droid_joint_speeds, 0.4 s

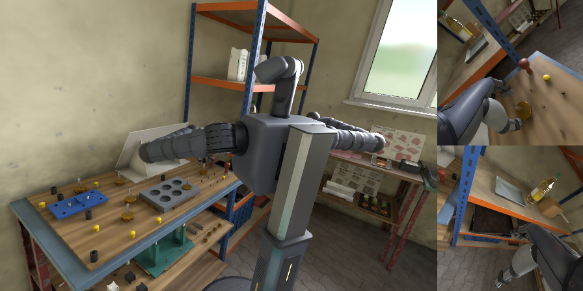R joints 101 107 -93 129 -101 63 -158, 391 -430 229, 0 0 -100, 100 5 0, 96, tips 15 -12 123, 21 106 124, 4 106 125, -13 107 122, -28 104 102. L joints 59 38 -67 101 73 -60 -10, 522 66 97, 0 0 -100, -42 91 0, 58, tips 15 -10 124, 24 -83 125, 7 -84 125, -10 -40 66, -22 -39 60. Torso joints 715. Base. Camera -585 569 632, 84 -44 -33, -42 -90 12

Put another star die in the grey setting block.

[0.00, 0.00, 0.00, 0.00, 0.00, 0.00, 0.00, 0.00, 0.000, 0.000, 0.000, 0.000, 0.000, 0.000, 0.000, 0.000, 0.000, 0.000, 0.000, 0.000, 0.000, 0.000, 0.000, -0.06, -0.01, -0.02, -0.04, -0.03, 0.06, -0.04, 0.39, 0.000, 0.000, 0.000, 0.000, 0.000, 0.000, 0.000, 0.000, 0.000, 0.000, 0.000, 0.000, 0.000, 0.000, 0.000, 0.000, 0.000, 0.000, 0.000]
